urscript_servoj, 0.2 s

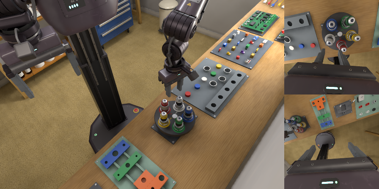R joints -29 136 50 123 -75 38 159, 394 -207 1257, 0 0 -100, 0 -100 0, 110. L joints 85 41 -105 107 -73 -10 153, 422 155 987, 0 0 -100, -4 -100 0, 44. Torso joints 881. Base. Camera 813 -184 1581, -58 29 -76, 55 83 -10
servoj([-0.5011, 2.3658, 0.8794, 2.1506, -1.3071, 0.6610, 2.7747]) # right
rq_move(0) # right
servoj([1.4764, 0.7144, -1.8282, 1.8709, -1.2809, -0.1684, 2.6765]) # left
rq_move(154) # left
set_torso([0.881])
set_base([0.000, 0.000, 0.0000])

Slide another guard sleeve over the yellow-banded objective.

servoj([-0.5008, 2.3656, 0.8794, 2.1514, -1.3072, 0.6602, 2.7751]) # right
servoj([1.4933, 0.8580, -1.8503, 1.8935, -1.2606, -0.1599, 2.5616]) # left
set_base([0.000, 0.000, -0.0002])
